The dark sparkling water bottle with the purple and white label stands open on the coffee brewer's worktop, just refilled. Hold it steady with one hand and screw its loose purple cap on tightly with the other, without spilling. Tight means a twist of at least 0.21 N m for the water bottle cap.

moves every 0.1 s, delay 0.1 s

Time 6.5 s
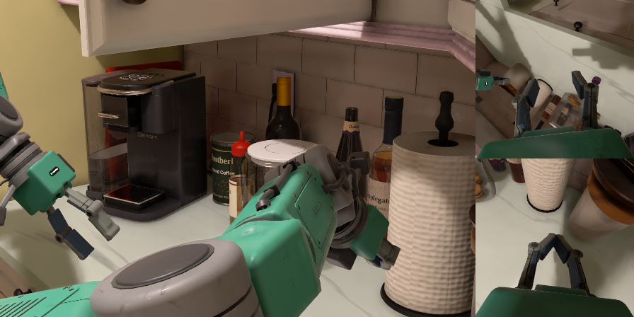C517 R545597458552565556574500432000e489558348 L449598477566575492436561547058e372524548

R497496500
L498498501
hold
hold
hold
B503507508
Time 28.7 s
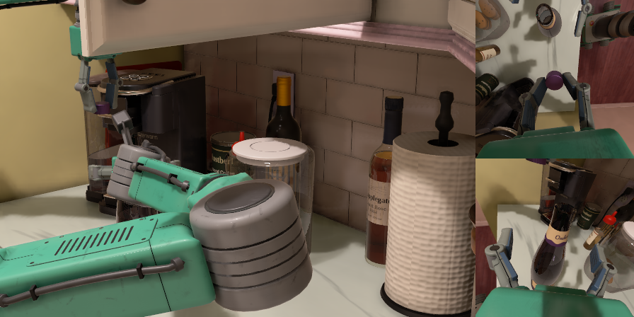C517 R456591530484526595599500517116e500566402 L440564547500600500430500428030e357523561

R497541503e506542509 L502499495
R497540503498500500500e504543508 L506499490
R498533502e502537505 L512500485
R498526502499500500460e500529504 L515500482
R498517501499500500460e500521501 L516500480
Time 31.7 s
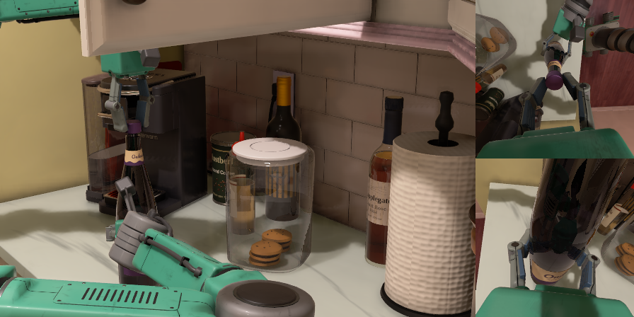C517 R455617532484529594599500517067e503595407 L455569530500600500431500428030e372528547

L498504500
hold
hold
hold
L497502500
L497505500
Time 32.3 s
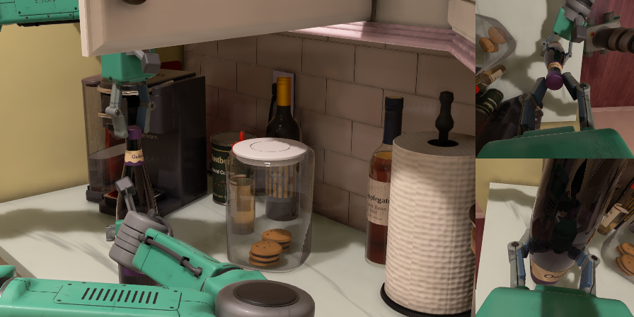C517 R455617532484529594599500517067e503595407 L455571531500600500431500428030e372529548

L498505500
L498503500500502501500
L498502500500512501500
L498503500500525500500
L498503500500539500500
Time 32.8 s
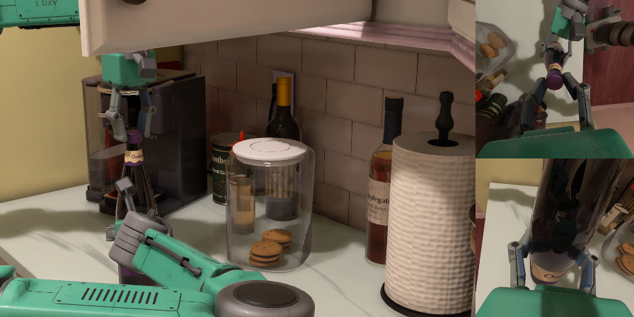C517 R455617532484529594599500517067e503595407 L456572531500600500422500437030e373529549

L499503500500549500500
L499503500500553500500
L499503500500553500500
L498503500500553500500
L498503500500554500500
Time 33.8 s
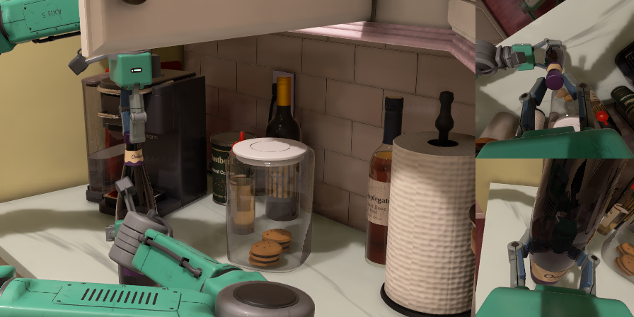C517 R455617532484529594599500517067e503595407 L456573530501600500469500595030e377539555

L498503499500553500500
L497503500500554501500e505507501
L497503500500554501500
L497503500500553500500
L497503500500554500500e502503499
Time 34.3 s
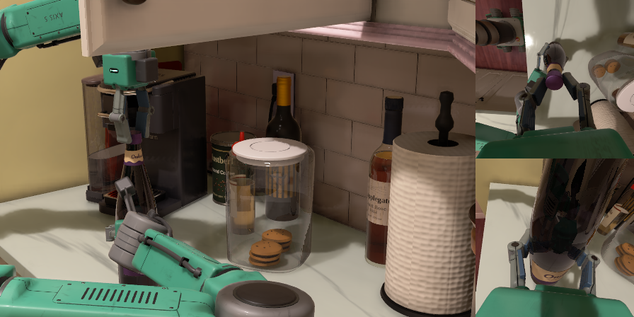C517 R455617532484529594599500517067e503595407 L456573530500600500564500577030e378542557

L497503500500554501500e501499497
L497503500500554501500
L497503501500554500500e502502500
L497503501500554500500
L497503501500554500500e503504500
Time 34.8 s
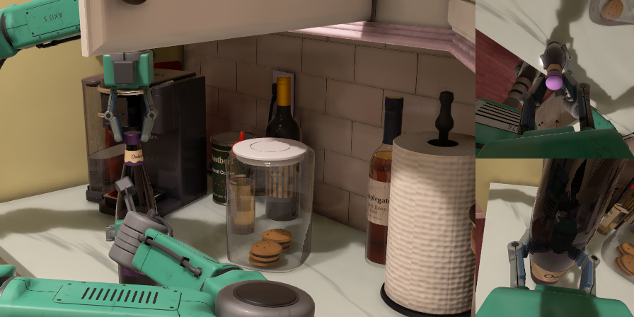C517 R455617532484529594599500517067e503595407 L456573530500600500599500487030e378542557

L497503501500554501500e502501498
L497503501500554500500
L497503501500553500500e502503499
L498503502500550500500e502501498
L498503501501546500519
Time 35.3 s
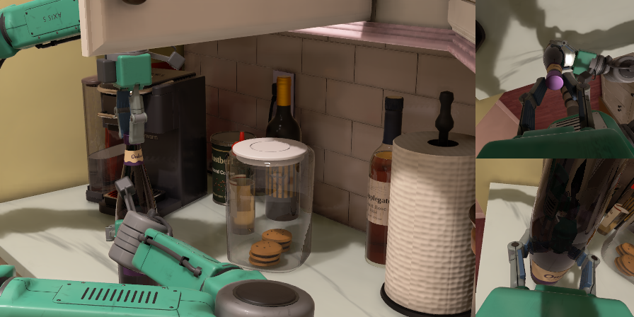C517 R455617532484529594599500517067e503595407 L455573530500600500543500410030e378542558

L498503501501537500500
L498503501500527501500
L498503501500515501500
hold
hold
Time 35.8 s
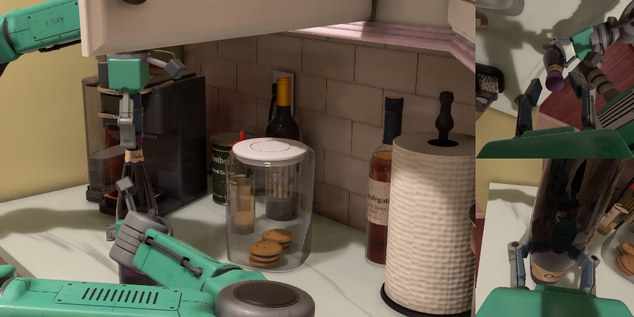C517 R456617532484529594599500517067e503595407 L455574530499600500493500400049e378544558

L497497500500498499500
L498497500500488499500
L498498500500475500500
L498499499500462500500
L499498499500453500500
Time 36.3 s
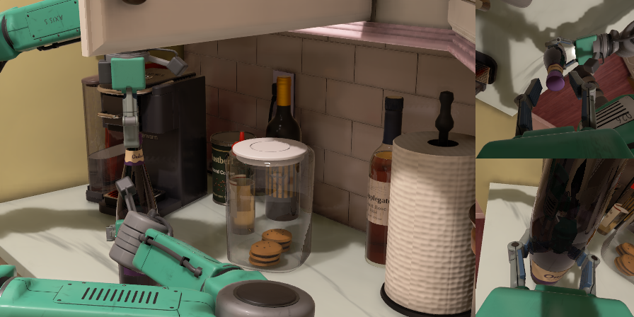C517 R456617532484529594599500517067e503595407 L455574531500600500520500402049e378543558

L499498500500448500500
L498499500500448500500
L498499500500451500500
L498498499500455500460e499492492
L498498499500464500460
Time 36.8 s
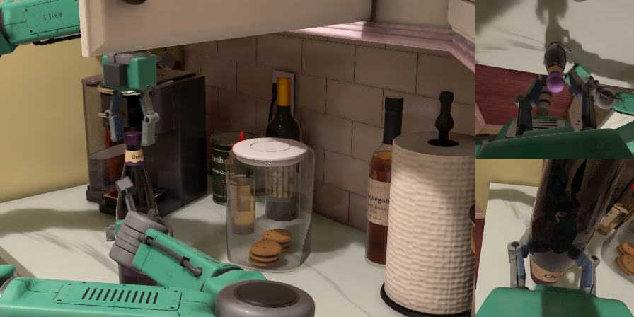C517 R455617532484529594599500517067e503595407 L456574530499600500591501458049e377539556

L498498499500474499460
L498499500500486499500
hold
L498499500500499500468
L498499500500502500500
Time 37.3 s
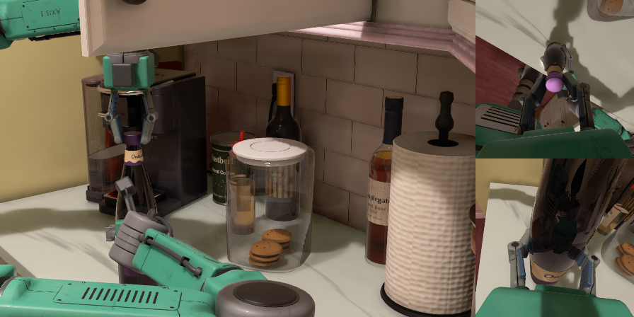C517 R455617532484529594599500517067e503595407 L456574530500600500599500490030e375536555

L498499500500512500500
L497499500500523500500
L497499500500535500500
L498499500500543500500
L498499500500544500500
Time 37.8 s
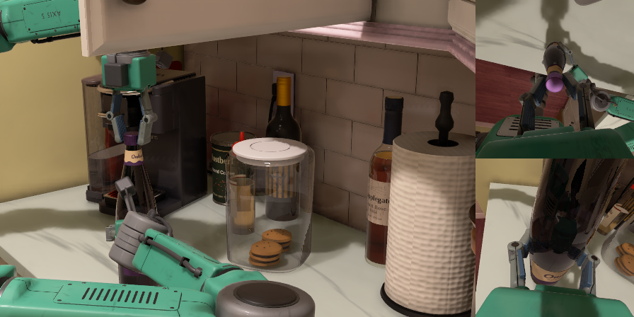C517 R455617532484529594599500517067e503595407 L456574530500600500587500450030e376538556

L498499500500541500500
L497499500500533500500
L497499500500524500500
L498499500500513500500
hold
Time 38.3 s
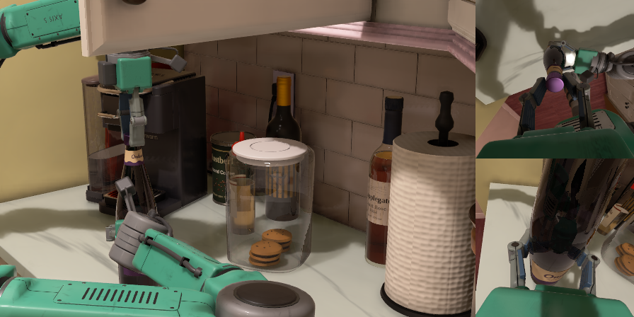C517 R455617532484529594599500517067e503595407 L456574530500600500542500409030e377541558

hold
hold
hold
L497499500500518500500
L497499500500532500500
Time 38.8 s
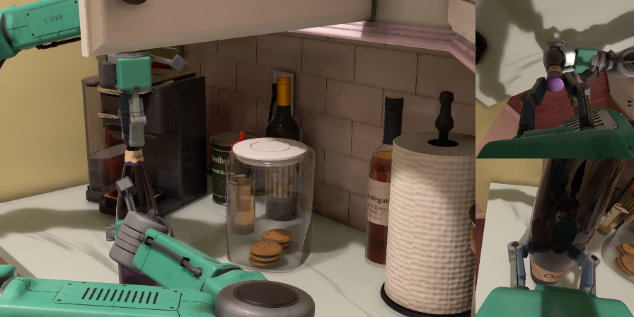C517 R455617532484529594599500517067e503595407 L456574530500600500538500408030e378542558

L498499500501523500500
L498498500501508500500
hold
hold
hold
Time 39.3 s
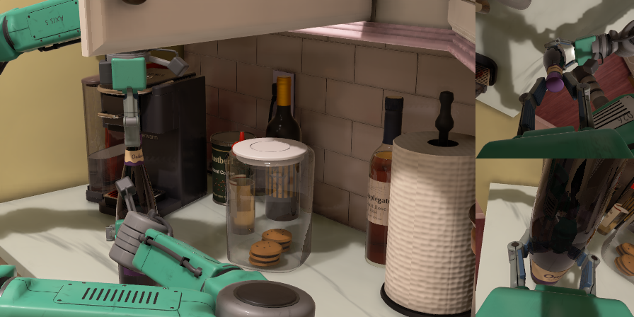C517 R455617532484529594599500517067e503595407 L456574530500600500511500401030e378543558

hold
L497498500
hold
hold
L497498500500510500500
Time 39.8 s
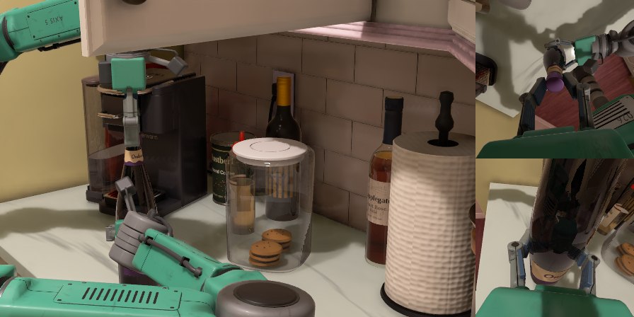C517 R455617532484529594599500517067e503595407 L456574530500600500511500401030e378543558

L497498500500518500500
L497498500501513501500
hold
hold
L498498500500500500500
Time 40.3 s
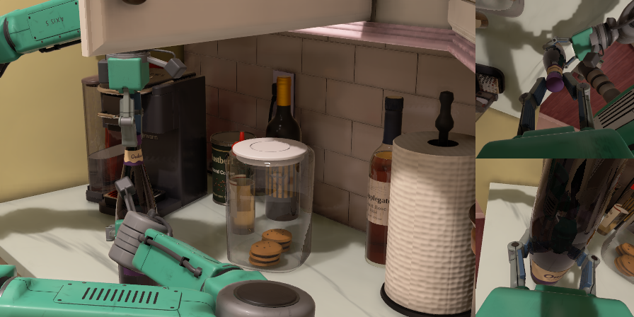C517 R455617532484529594599500517067e503595407 L456574530500600500493500400030e379544558

L498498500500502500500
L498498499500510500500
L497498499501516500500
L497498500501512500500
hold
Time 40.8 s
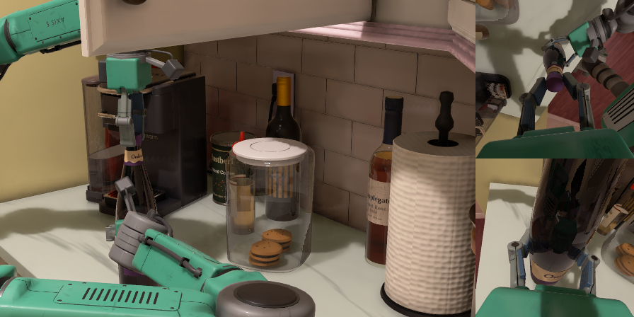C517 R455617532484529594599500517067e503595407 L456574530499600500478500402030e379544558

L498498500500501500500
hold
hold
L497498500500500499519
hold
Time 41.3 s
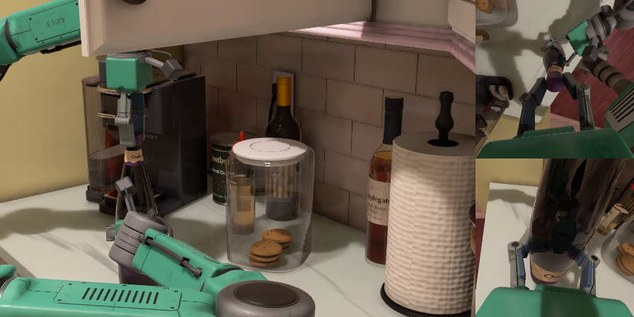C517 R455617532484529594599500517067e503595407 L456574530499600500476500403030e379545558

hold
hold
hold
hold
L498499500501498500500
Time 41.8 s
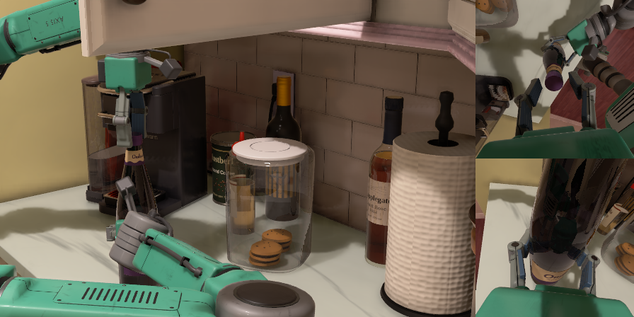C517 R456617532484529594599500517067e503595407 L455574530500600500476500403049e379545559

L498499500500488500500
L498498500500475500500
L498498500500462500500
L498499499500453500500
L498499500500448500500e498491493
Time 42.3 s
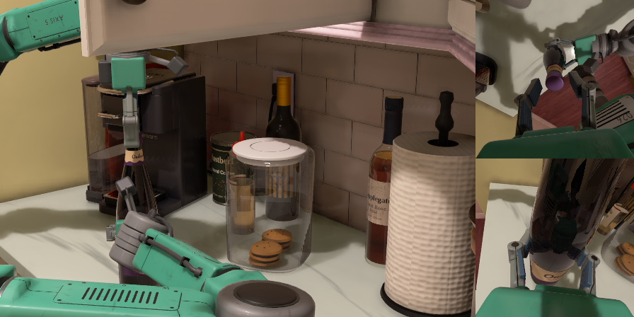C517 R456617532484529594599500517067e503595407 L456574530500600500530500405049e378543558

L498498500500448500500
L497498500500451500500
L498499500500455500460
L498498500500464500460
L498498500500474500460
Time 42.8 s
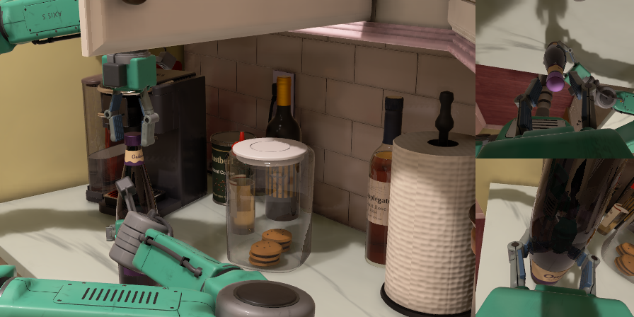C517 R455617532484529594599500517067e503595407 L456574530499600500590501456049e376538556

L498499499500486499500
L498499499500496499464
L497499500500500500500
L498499500500502500500
L498499500500509500500
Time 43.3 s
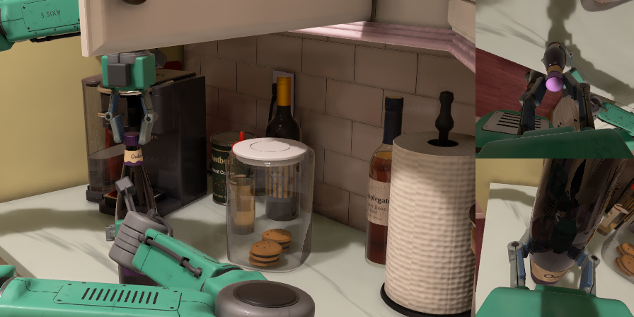C517 R455617532484529594599500517067e503595407 L456574530500600500596500472030e376537555

L498499500500519500500
L497499500500529500500
L497499500500536500500
L498499500500537500500
L498499500500535500500
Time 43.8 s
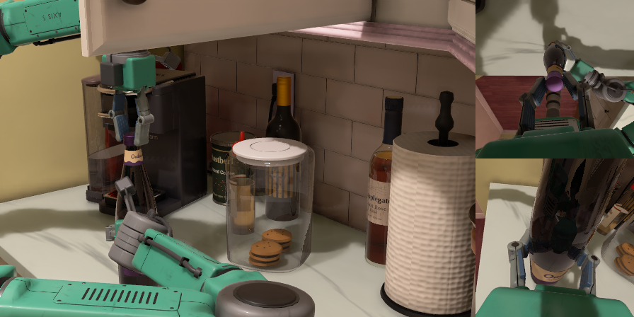C517 R455617532484529594599500516067e503595407 L455574530500600500572501431031e377539556

L498499500499528500500
L497499500500521500500
L497499500500512500500
hold
L498499500
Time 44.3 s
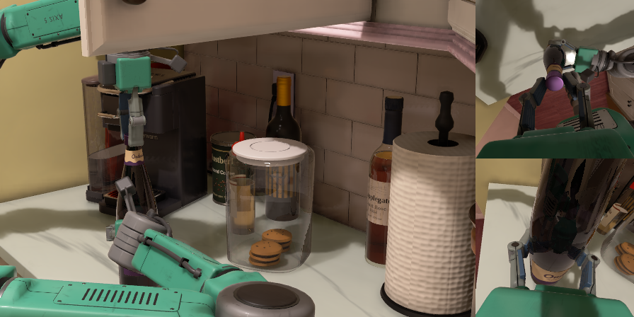C517 R456617532485529594599500516067e503595407 L455574530499600500542500409030e378542557

L498499500500501499500
hold
L498499500
L498499500500502500500
L498499500500510500500
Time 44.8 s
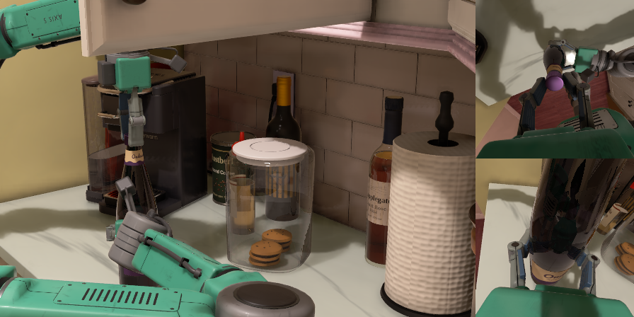C517 R456617532485529594599500516067e503595407 L456574530500600500541500409030e378542558

L498499500500517500500
L498499500500513500500
hold
L498499500500502500500
hold
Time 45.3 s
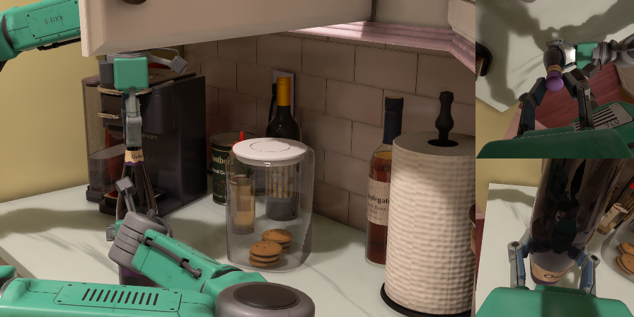C517 R456617532485529594599500516067e503595407 L456574530500600500525500403030e378542558

hold
hold
hold
L498499500500510500500
L498499500500519500500
L497499500500515500500
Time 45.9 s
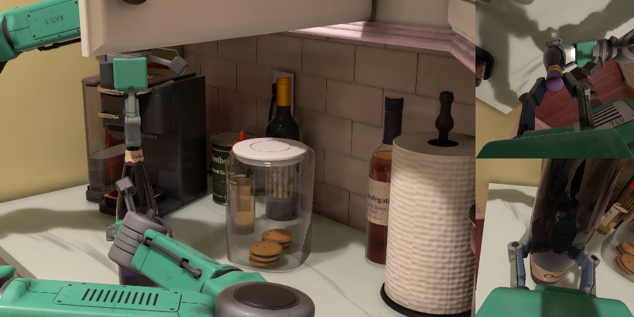C517 R456617532485529595599500516067e503595407 L456574530499600500516500401030e378543558

hold
hold
hold
hold
L498499500500510499500
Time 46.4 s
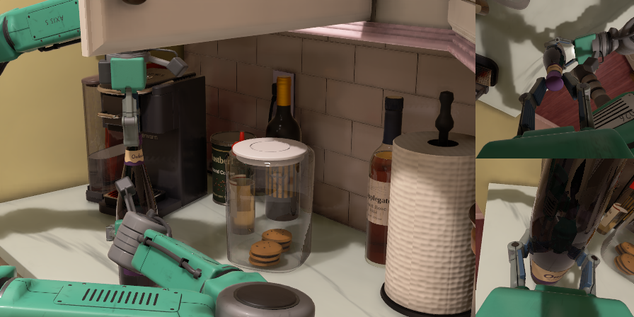C517 R456617532485529594599500516067e503595407 L455574530499600500508500400030e378543558

L498499500500519499500
L498499500500514500500
hold
L498499499500501500500
hold
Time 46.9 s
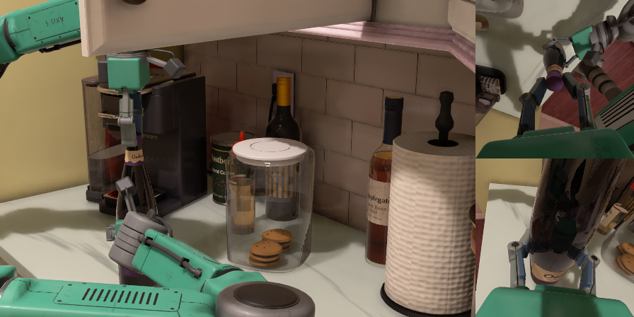C517 R456617532484529594599500516067e503595407 L456574530500600500491500400030e379544558

hold
hold
L498499500500504500500
L498499500500506500500
L498499499500506500500
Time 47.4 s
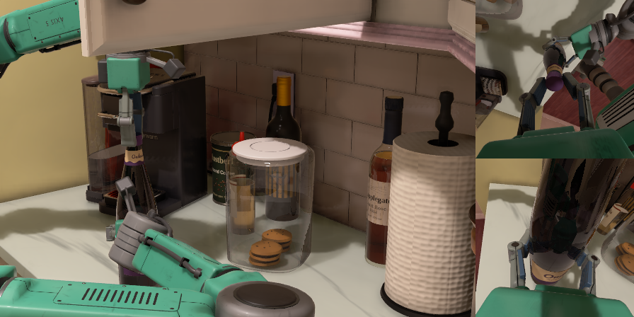C517 R455617532484529594599500516067e503595407 L456574530500600500487500401030e379544558

L498499499500505500500
L498499500500504500500
L498499500500503499500
hold
hold
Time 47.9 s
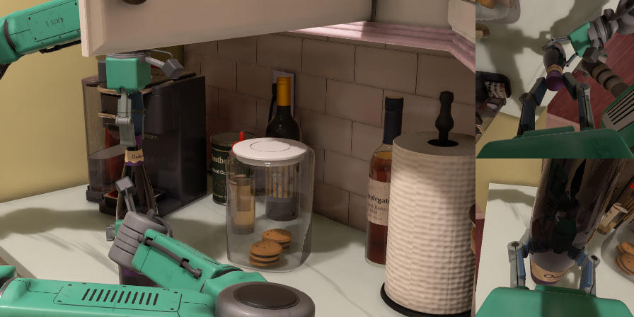C517 R456617532485529594599500516067e503595407 L456574530500600500481500402030e379544558

L498499500500501500528
hold
hold
hold
hold
hold
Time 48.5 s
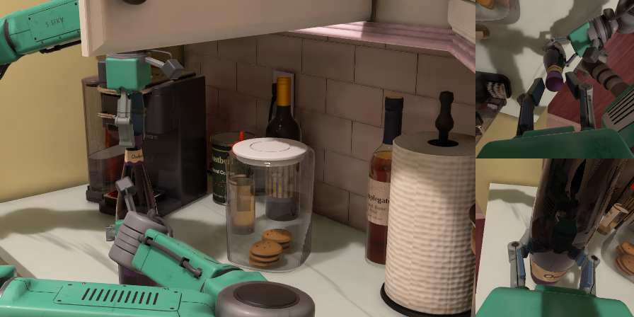C517 R455617532484529594599500517067e503595407 L456574530500600501481500402050e379544558

R499498500500500499532 L498496500
L497488499
L496479499500499498500
L494478499500495493500
R498497500 L492480500501491488500
